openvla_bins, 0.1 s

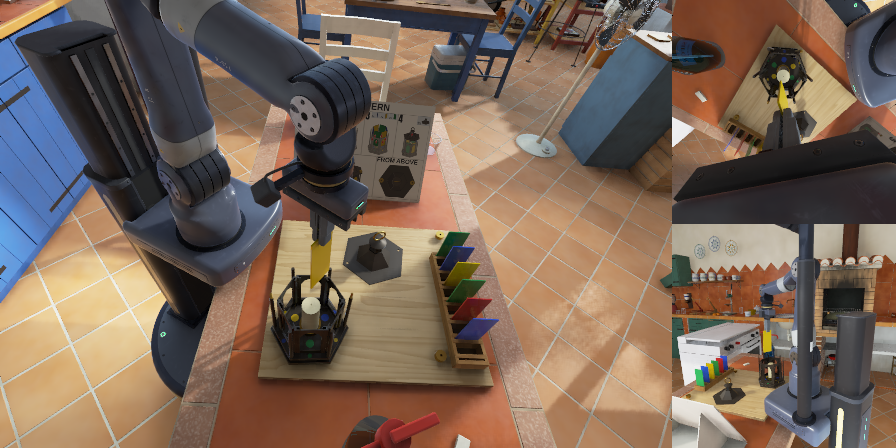R -22 17 508, -7 64 76, -80 -49 35, 2. Base. Camera 748, 8 -65 -75

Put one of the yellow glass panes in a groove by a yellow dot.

113 127 132 128 121 121 0 128 128 128
